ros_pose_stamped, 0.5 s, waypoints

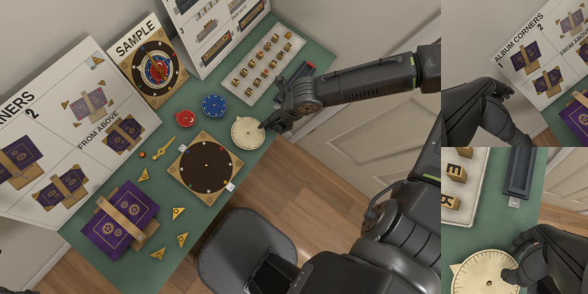R 353 -370 32, 36 58 -73, -39 -62 -68, 28, tips 13 19 104, 20 60 105, 5 60 105, -8 34 56, -18 33 50. L 524 221 256, 0 0 -100, -100 0 0, 81, tips 13 10 103, 18 -89 104, 3 -90 105, -11 -90 102, -24 -88 86. Base. Camera 347 -50 685, 11 -26 -96, -78 -62 8
right_pose: {position: {x: 0.3530, y: -0.3698, z: 0.0320}, orientation: {x: -0.895, y: 0.254, z: -0.099, w: 0.352}}
right_gripper: {position: 0.0285}
right_thumb: {thumb_x: 0.0127, thumb_y: 0.0189, thumb_z: 0.1044}
right_index: {index_x: 0.0198, index_y: 0.0598, index_z: 0.1053}
right_middle: {middle_x: 0.0052, middle_y: 0.0602, middle_z: 0.1049}
right_ring: {ring_x: -0.0081, ring_y: 0.0335, ring_z: 0.0556}
right_little: {little_x: -0.0181, little_y: 0.0327, little_z: 0.0500}
left_pose: {position: {x: 0.5236, y: 0.2215, z: 0.2556}, orientation: {x: 0.707, y: -0.707, z: -0.001, w: 0.000}}
left_gripper: {position: 0.0806}
left_thumb: {thumb_x: 0.0126, thumb_y: 0.0104, thumb_z: 0.1033}
left_index: {index_x: 0.0177, index_y: -0.0890, index_z: 0.1043}
left_middle: {middle_x: 0.0033, middle_y: -0.0895, middle_z: 0.1052}
left_ring: {ring_x: -0.0105, ring_y: -0.0901, ring_z: 0.1021}
left_little: {little_x: -0.0237, little_y: -0.0879, little_z: 0.0857}
base: {forward: 0.0000, left: 0.0000, turn_left: 0.000}

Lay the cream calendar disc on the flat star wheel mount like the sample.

right_pose: {position: {x: 0.3530, y: -0.3692, z: 0.0199}, orientation: {x: -0.895, y: 0.253, z: -0.102, w: 0.353}}
right_gripper: {position: 0.0284}
right_thumb: {thumb_x: 0.0127, thumb_y: 0.0188, thumb_z: 0.1044}
right_index: {index_x: 0.0198, index_y: 0.0592, index_z: 0.1055}
right_middle: {middle_x: 0.0052, middle_y: 0.0607, middle_z: 0.1052}
right_ring: {ring_x: -0.0082, ring_y: 0.0331, ring_z: 0.0553}
right_little: {little_x: -0.0174, little_y: 0.0328, little_z: 0.0505}
left_pose: {position: {x: 0.5235, y: 0.2216, z: 0.2556}, orientation: {x: 0.707, y: -0.707, z: 0.000, w: 0.000}}
base: {forward: -0.0001, left: 0.0001, turn_left: 0.000}
